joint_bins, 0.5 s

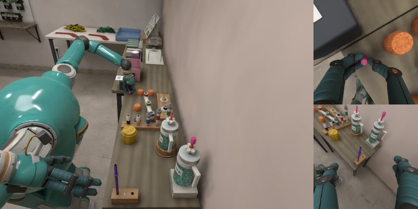R joints -28 59 122 142 -46 92 -97, 202 -361 305, 70 26 -67, 53 -81 25, 126, tips 0 -75 146, 12 74 147, -12 74 147. L joints 98 106 -89 113 -93 65 -12, 448 466 20, 13 12 -98, 72 -70 1, 8, tips 0 12 145, 12 -13 147, -12 -13 146. Torso joints 401. Base. Camera 293 -660 718, 26 78 -57, 96 -25 9

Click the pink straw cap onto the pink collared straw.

128 128 128 128 128 128 128 255 128 128 128 128 128 128 128 128 128 136 130 138 132 135 143 125 0 128 128 128 128 129 128 128 129 128 128 128 128 128
